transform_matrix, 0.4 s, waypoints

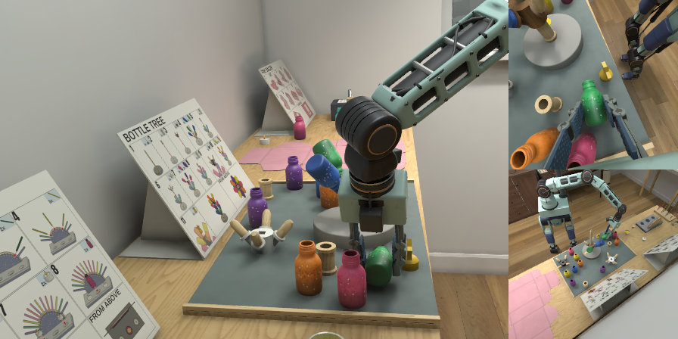R 347 462 51, 11 -40 -91, -97 -26 0, 43. Base. Camera 58 1218 458, 55 -79 -28, -83 -55 -8
matrix: 0.233 -0.966 0.111 0.347 -0.878 -0.258 -0.404 0.462 0.419 -0.003 -0.908 0.051; gripper: 0.043
base: 0.000 0.000 0.000

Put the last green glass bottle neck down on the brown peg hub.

matrix: 0.377 -0.920 0.104 0.348 -0.926 -0.376 0.028 0.412 0.013 -0.107 -0.994 0.147; gripper: 0.033
